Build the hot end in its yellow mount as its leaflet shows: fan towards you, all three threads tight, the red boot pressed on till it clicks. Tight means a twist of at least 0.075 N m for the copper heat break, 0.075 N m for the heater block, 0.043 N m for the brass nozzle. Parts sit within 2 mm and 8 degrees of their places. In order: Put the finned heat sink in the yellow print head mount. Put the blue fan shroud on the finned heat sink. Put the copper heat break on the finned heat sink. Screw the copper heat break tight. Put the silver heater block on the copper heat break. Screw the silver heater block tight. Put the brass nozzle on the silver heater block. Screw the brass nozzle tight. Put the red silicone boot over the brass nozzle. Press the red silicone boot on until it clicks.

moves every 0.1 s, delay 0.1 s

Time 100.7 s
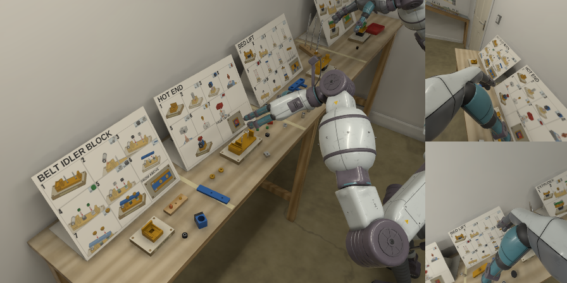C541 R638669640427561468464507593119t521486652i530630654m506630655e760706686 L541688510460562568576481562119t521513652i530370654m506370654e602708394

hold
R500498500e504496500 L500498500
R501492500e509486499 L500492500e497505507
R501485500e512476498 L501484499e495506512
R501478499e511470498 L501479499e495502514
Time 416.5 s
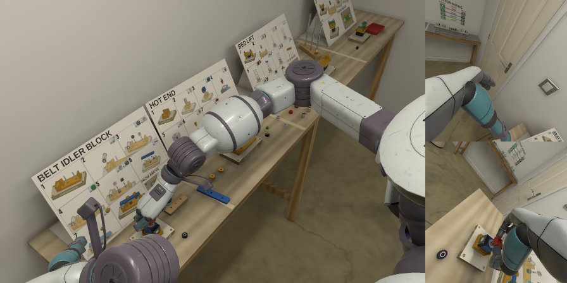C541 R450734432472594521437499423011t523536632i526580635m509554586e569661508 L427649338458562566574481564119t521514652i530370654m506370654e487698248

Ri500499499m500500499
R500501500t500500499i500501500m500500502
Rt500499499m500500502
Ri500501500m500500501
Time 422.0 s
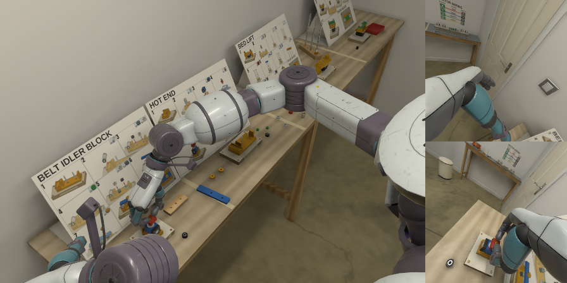C541 R451732432500600499437499423000t525542632i527571633m509554591e564664505 L427649339458562566574481564119t521514652i530370654m506370654e487698248

R500509500t500500501i499505502m500500502e500501500
R500511501t499498502i498507504
R500512501t499497503i498508505
R501512501t499495504i498507505
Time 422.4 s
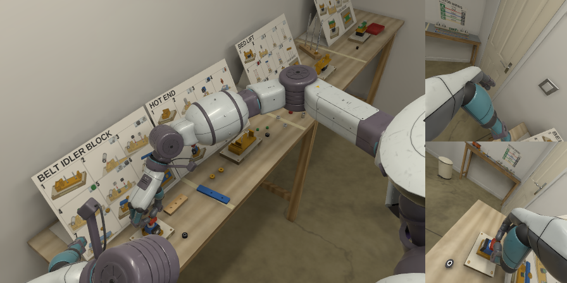C541 R451733432500600499437499423000t524545631i527572632m509554593e564664505 L427649338458562567574481564119t521514652i530370654m506370654e487698248

R501512501i498508505
Rt499494504i498508505
Ri498508506
Rt500493505i498509506
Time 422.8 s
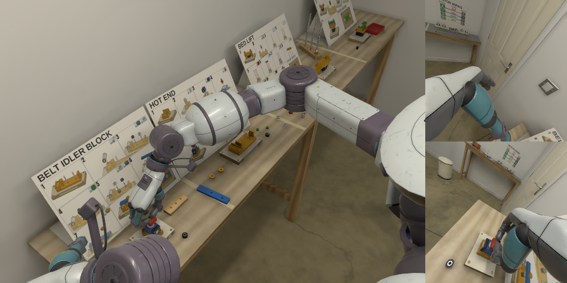C541 R451733432499600499437499423000t524545631i527573633m509554593e564664505 L428649338458562567574481564119t521514652i530370654m506370654e487698248

Rt500492505i498509506
Ri498509506
Rt500492504i498509506
R500511502t500492504i498509506
R500508502t500492505
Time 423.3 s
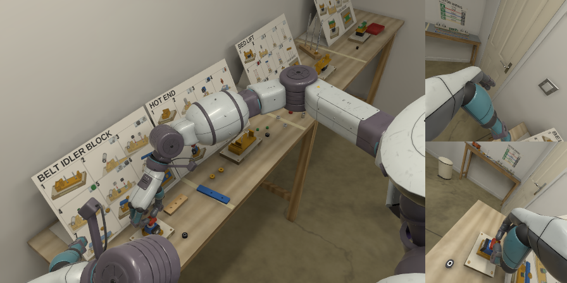C541 R451732431499600499437499423001t524543632i527574634m509554593e564664505 L428649338458562567574481564119t521514652i530370654m506370654e487698248

R500504502i498509506
R500501501t500493504i498510506
R500500500t500490502i498513504
R500500500t500489501i498515502
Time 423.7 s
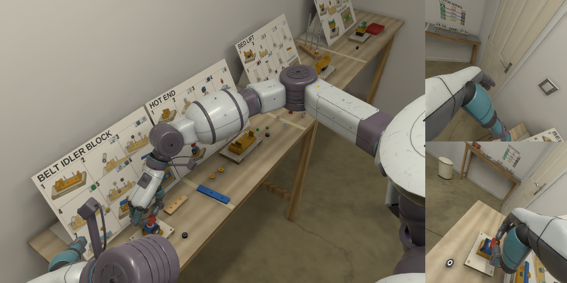C541 R451731432500600499437499422008t524538636i526578637m509554593e564664505 L427649338458562566574481564119t521514652i530370654m506370654e487698248

Rt500494498i497516500
R500499500i500504497
R500499500t500500497i501496496
R500500500i501493497
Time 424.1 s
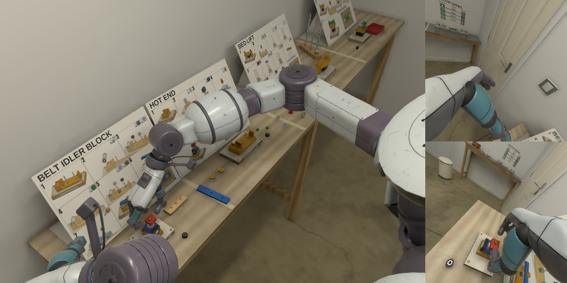C541 R451731432500600499437499423025t524529635i524593637m509554593e564663505 L427649339458562566574481564119t521514652i530370654m506370654e487698248

R500503500
R500506500
R500508500
R500509500
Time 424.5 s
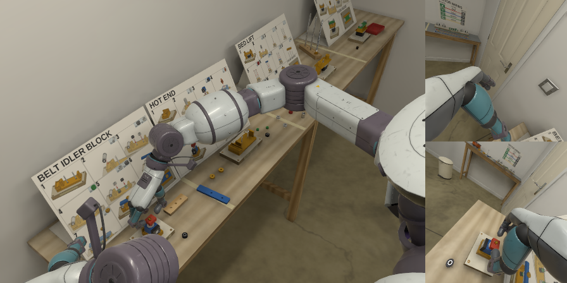C541 R451733432500600499437499423022t524529633i525588635m509554593e564664505 L427649339458562566574481564119t521514652i530370654m506370654e487698248

R500507500
R500504500t500499500i500499500
R500502500t500502500i501496500
Rt500503500i501495500
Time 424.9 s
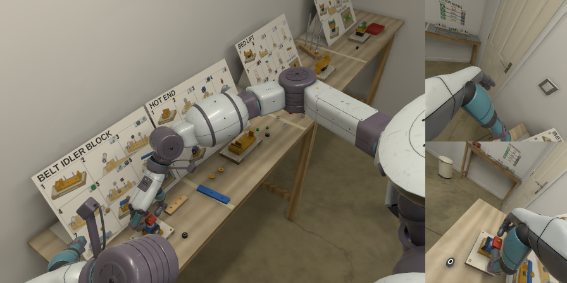C541 R451735432500600499437499423022t524529633i525587635m509554593e564665505 L427649339458562566574481564119t521514652i530370654m506370654e487698248

Rt500504500i501495500
Rt500504500i500495500
Ri500495500
Rt500503500i500495500
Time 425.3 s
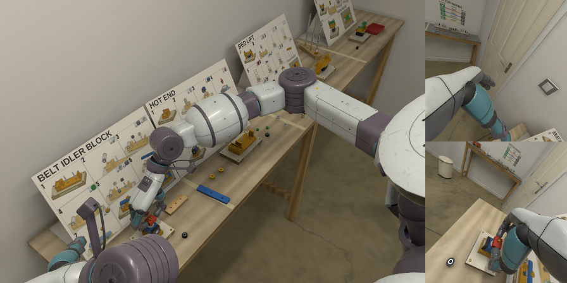C541 R451735432500600499437499423014t524533633i526580635m509554593e564665505 L427649339458562566574481564119t521514652i530370654m506370654e487698248

Rt500499500i500499500
Rt500501499i500498499m500500498
Ri500498498m500499496
Rt501504499i501496499
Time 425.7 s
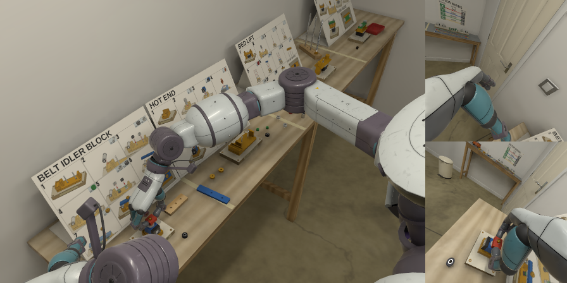C541 R451735432500600499437499423013t524533633i526579636m509554592e564665505 L427649339458562566574481564119t521514652i530370654m506370654e487698248

Ri501496499m500500496
Rt500503499m500500496
Rm500500496
Rm500500496
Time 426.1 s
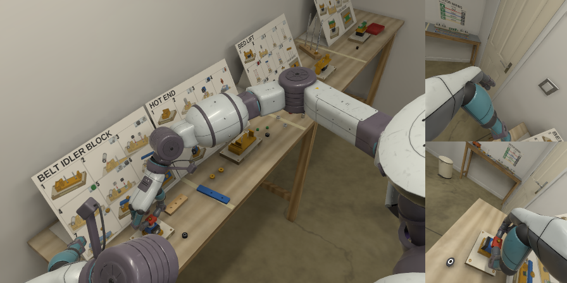C541 R451735432500600499437499423011t525534633i526578636m509554587e564665505 L427649339458562566574481564119t521514652i530370654m506370654e487698248

hold
Rm500501497
R500499500
R500498500
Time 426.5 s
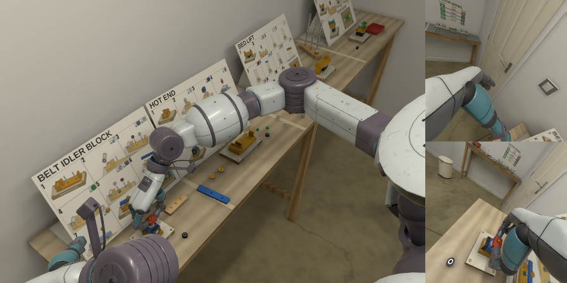C541 R451735432500600499437499423011t524535633i526579636m509554582e564665505 L427649339458562566574481564119t521514652i530370654m506370654e487698248

R500496500e499494500
R500496500
hold
hold
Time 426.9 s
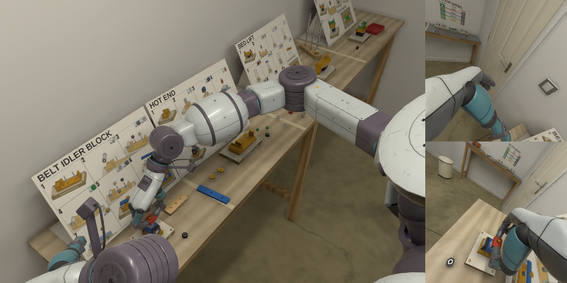C541 R451734432500600499437499423012t524535633i526579636m509555582e564664505 L427649339458562566574481564119t521514652i530370654m506370654e487698248

hold
hold
hold
R500501500
R500503500
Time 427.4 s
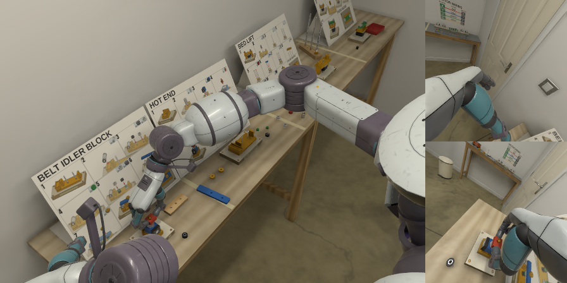C541 R451734432500600499437499423012t524535633i526579636m509555582e564664505 L427649339458562566574481564119t521514652i530370654m506370654e487698248

R500504500
R500504500
hold
hold
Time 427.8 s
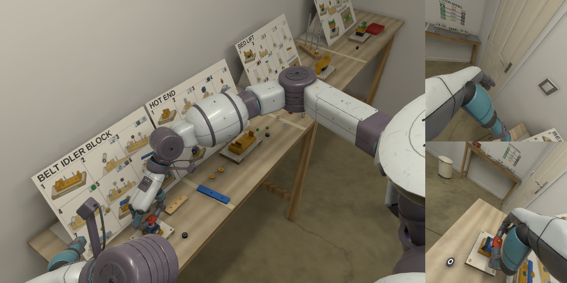C541 R451735432500600499437499423011t524535633i526579636m509555582e564665505 L427649339458562566574481564119t521514652i530370654m506370654e487698248

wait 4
R500502500
hold
hold
hold
Rt500501500i500498499
Rt500500501i500499500
Rt500499500i500501500
hold
Rt500499499i500501500
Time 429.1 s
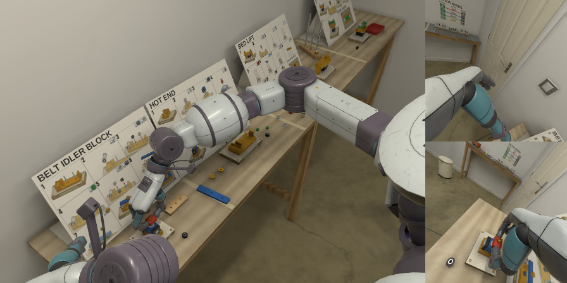C541 R451735432500600499437499423013t524534633i526580636m509555582e564665505 L427649339458562566574481564119t521514652i530370654m506370654e487698248

Rt500498500i500501500
Rt500494502i499505500m500500501
Rt500492501i499509500m500499505
Rt500496500i499507500m500500507
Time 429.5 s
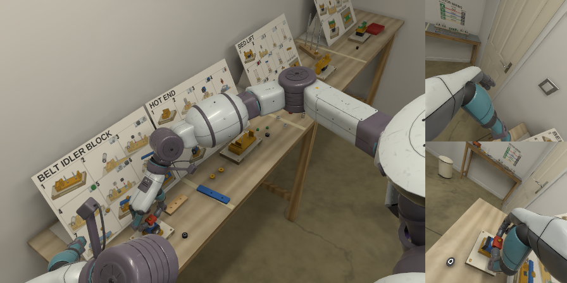C541 R451736432500600499437499423022t524528634i526585636m509554584e564665505 L427649339458562566574481564119t521514652i530370654m506370654e487698248

Rt500500499m500500507
Ri500500499m500500505
Rm500500504
hold
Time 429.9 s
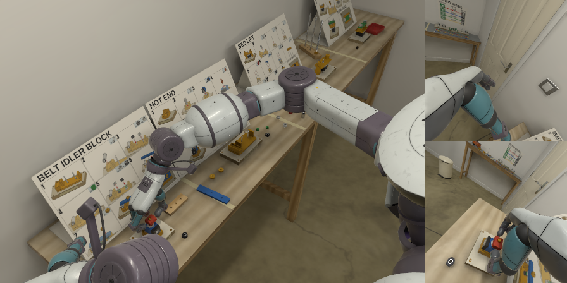C541 R451736432500600499437499423023t524528633i525588635m509554592e564665505 L427649339458562566574481564119t521514652i530370654m506370654e487698248

hold
hold
hold
R500499500
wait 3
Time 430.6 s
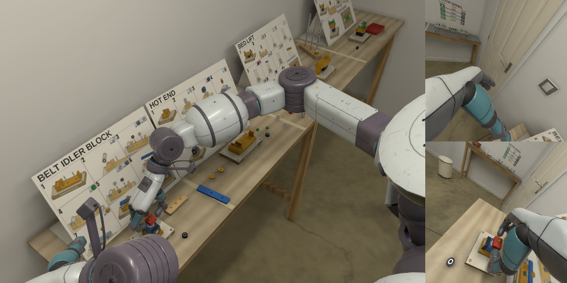C541 R451735432500600499437499423023t524528633i525588635m509554593e564665505 L427649339458562566574481564119t521514652i530370654m506370654e487698248

R500494500t500498500i499502500
R500487500
R502476498501500502500
R507469495503500503500i500501500e506480505
R518465486506500507500e513472509
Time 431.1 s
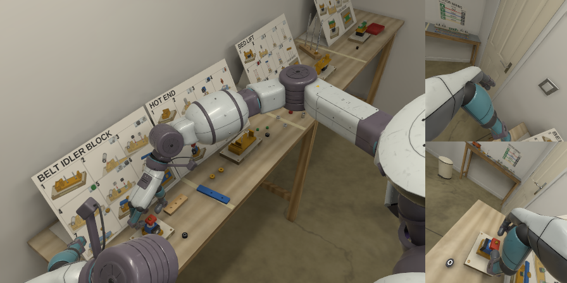C541 R451729431498600500437499423026t524526633i525590635m509554593e565661506 L427649339458562566574481564119t521514652i530370654m506370654e487698248

R529468478510500511500
R538474472511500513500
R539478471511500513500
R535483474510500511500
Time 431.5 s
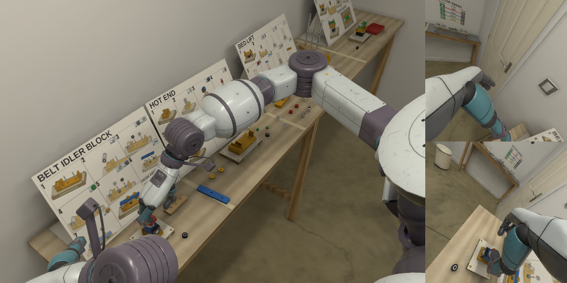C541 R462717423483598513436500423026t524526633i525590635m509554593e573650510 L427649338458562567574481564119t521514652i530370654m506370654e487698248

R528488478508500509500e507490503
R518492485505500506500
R511495491503500503500
R505498496
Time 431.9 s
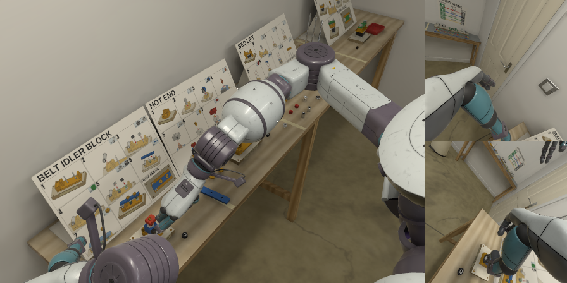C541 R472712416472593523436500423026t524526633i525591635m509554593e575648511 L427649338458562567574481564119t521514652i530370654m506370654e487698248

hold
R500500500500499500500
hold
hold
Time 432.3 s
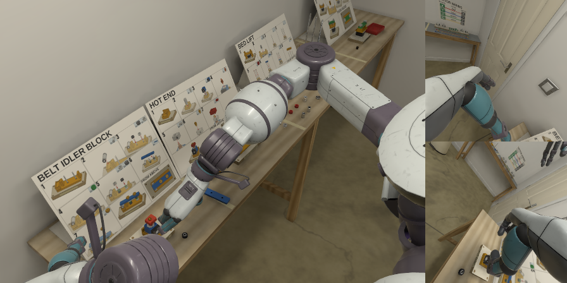C541 R473711415471593524437500423026t524526633i525591635m509554593e575648511 L427649339458562566574481564119t521514652i530370654m506370654e487698248

hold
hold
hold
hold
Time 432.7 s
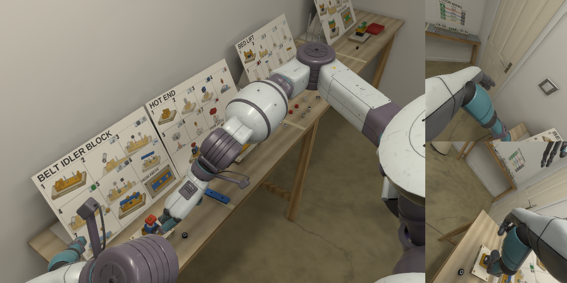C541 R473711415471593523437500422026t524526633i525591635m509554593e575648511 L427649339458562566574481564119t521514652i530370654m506370654e487698248

hold
hold
hold
hold
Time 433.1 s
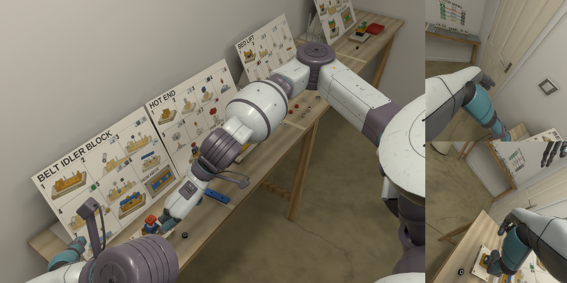C541 R473711415471593523437500422026t524526633i525591635m509554593e575648511 L427649339458562566574481564119t521514652i530370654m506370654e487698248

done
